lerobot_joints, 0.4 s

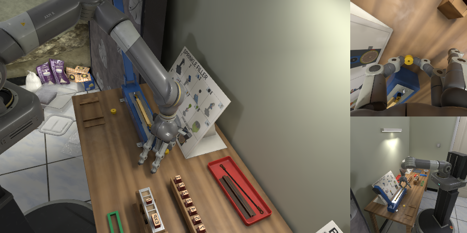R joints 1 76 -57 106 66 65 71, 416 -366 44, 0 0 -100, -98 18 0, 18, tips 0 -22 175, 30 105 172, 0 20 178, -30 109 170. Torso joints 862. Base. Camera -217 -700 868, 67 32 -67, 48 -88 6
{"j1.pos": 1.0, "j2.pos": 75.6, "j3.pos": -57.3, "j4.pos": 106.4, "j5.pos": 66.3, "j6.pos": 64.6, "j7.pos": 71.3, "grip.pos": 12, "thumb_x.pos": 0.0, "thumb_y.pos": -21.6, "thumb_z.pos": 175.2, "index_x.pos": 30.3, "index_y.pos": 104.9, "index_z.pos": 172.1, "middle_x.pos": 0.0, "middle_y.pos": 20.1, "middle_z.pos": 177.7, "ring_x.pos": -30.3, "ring_y.pos": 108.6, "ring_z.pos": 169.9, "t1.pos": 861.5, "forward.pos": 0.0, "left.pos": 0.0, "turn_left.pos": 0.0}

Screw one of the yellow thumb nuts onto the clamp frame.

{"j1.pos": 0.2, "j2.pos": 73.0, "j3.pos": -58.9, "j4.pos": 107.6, "j5.pos": 63.0, "j6.pos": 65.9, "j7.pos": 71.8, "grip.pos": 2, "thumb_x.pos": 0.0, "thumb_y.pos": -9.8, "thumb_z.pos": 171.0, "index_x.pos": 30.3, "index_y.pos": 104.3, "index_z.pos": 172.5, "middle_x.pos": 0.0, "middle_y.pos": 0.7, "middle_z.pos": 169.6, "ring_x.pos": -30.3, "ring_y.pos": 101.0, "ring_z.pos": 173.5, "t1.pos": 861.4, "forward.pos": -0.2, "left.pos": 0.0, "turn_left.pos": 0.0}
